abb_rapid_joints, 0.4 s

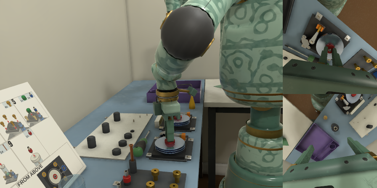R joints 104 28 -101 103 -111 97 -127, 434 -88 295, -1 3 -100, 15 99 2, 110. L joints -23 68 -22 133 64 -86 122, 194 332 50, 0 0 -100, -73 68 0, 15. Torso joints 419. Base. Camera -216 918 380, 64 -73 -25, -76 -64 -7
T_ROB_R: MoveAbsJ [103.8,27.5,-100.8,102.9,-111.0,97.2,-127.1], vmax, fine, tool0;
T_ROB_R: g_MoveTo 110.0;
T_ROB_L: MoveAbsJ [-23.3,68.0,-22.0,133.1,63.6,-85.7,122.4], vmax, fine, tool0;
T_ROB_L: g_MoveTo 15.4;
Set_torso [418.9];
Set_base [0.0,0.0,0.0];

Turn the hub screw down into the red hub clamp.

T_ROB_L: MoveAbsJ [-28.3,61.6,-14.1,133.0,64.8,-91.1,165.0], vmax, fine, tool0;
Set_base [0.0,-0.1,0.0];
